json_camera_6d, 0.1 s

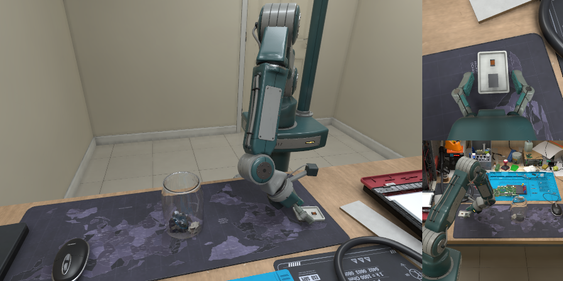R 251 189 679, 72 62 33, 5 42 -90, 61. Camera 1232, 0 -90 -44
{"arm": {"position": [0.251, 0.189, 0.679], "rotation": [0.696, -0.663, -0.276, 0.046, 0.425, -0.904], "gripper": 0.061}}

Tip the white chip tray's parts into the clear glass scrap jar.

{"arm": {"position": [0.251, 0.189, 0.679], "rotation": [0.697, -0.663, -0.274, 0.046, 0.423, -0.905], "gripper": 0.047}}
